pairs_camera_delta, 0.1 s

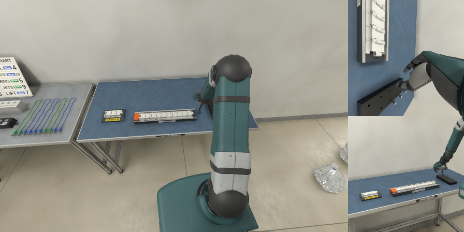R 192 -94 993, 50 28 82, -61 -55 56, 19, tips 15 23 125, 15 71 125, 6 43 74. Base. Camera 1713, 0 -61 -79

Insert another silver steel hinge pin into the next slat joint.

position x=+66 y=-15 z=+20 rotation rx=+1.5 ry=+1.8 rz=+25.2 grip=+1 thumb thumb_x=+0 thumb_y=+0 thumb_z=+0 index index_x=+0 index_y=+0 index_z=+0 middle middle_x=+0 middle_y=+0 middle_z=+0
